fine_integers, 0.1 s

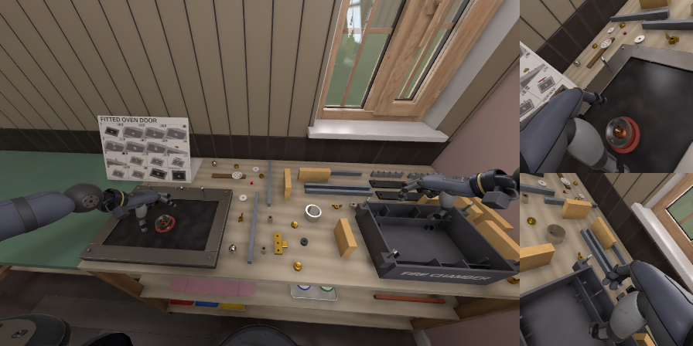R 508 -401 185, 0 0 -100, 82 57 0, 63, tips 15 8 124, 23 86 126, 6 86 125, -10 40 66, -21 39 60. L 431 416 77, -2 -7 -100, -94 33 0, 96, tips 15 12 123, 23 -106 124, 6 -106 125, -10 -40 66, -22 -39 59. Base. Head 8 42. Camera 133 12 599, 73 11 -67, 14 -99 0
50799,-40100,18519,-14487,-27854,62,6301,1475,771,12429,2342,8570,12551,617,8575,12528,-1017,4010,6578,-2136,3939,5961,43109,41565,7657,17789,-25121,708,9600,1459,1242,12272,2342,-10585,12426,620,-10614,12545,-1006,-3983,6638,-2153,-3926,5919,0,0,0,1440,7350

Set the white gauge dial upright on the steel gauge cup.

50803,-40110,18512,-14485,-27854,59,6331,1482,733,12427,2338,8566,12554,614,8592,12531,-1022,4000,6575,-2109,3949,5961,43317,41595,8645,17790,-25121,707,9046,1459,-58,12472,2342,-9885,12526,620,-9914,12545,-1011,-3975,6641,-2127,-3929,5924,0,0,1,1433,7350
